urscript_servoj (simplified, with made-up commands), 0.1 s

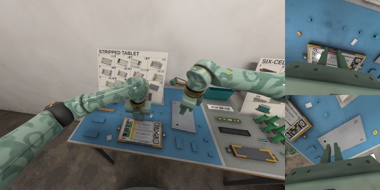R joints 100 48 -92 116 -126 107 -26, 458 -196 909, 1 0 -100, 87 -49 1, 12. L joints 75 14 -72 101 114 -131 -61, 449 19 853, -1 0 -100, -15 -99 0, 27. Torso joints 253. Base. Head 0 45. Camera 184 0 1290, 71 0 -71, 0 -100 0
right: servoj([1.7539, 0.8351, -1.5985, 2.0266, -2.1964, 1.8610, -0.4597])
right: rq_move(227)
left: servoj([1.3112, 0.2492, -1.2624, 1.7570, 1.9967, -2.2898, -1.0698])
left: rq_move(192)
set_torso([0.253])
set_base([0.000, 0.000, 0.0000])
set_head([-0.0017, 0.7845])

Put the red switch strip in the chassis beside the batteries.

left: servoj([1.3096, 0.2488, -1.2616, 1.7555, 1.9935, -2.2891, -1.0719])
left: rq_move(206)
set_base([0.000, 0.000, -0.0001])
set_head([-0.0038, 0.7850])
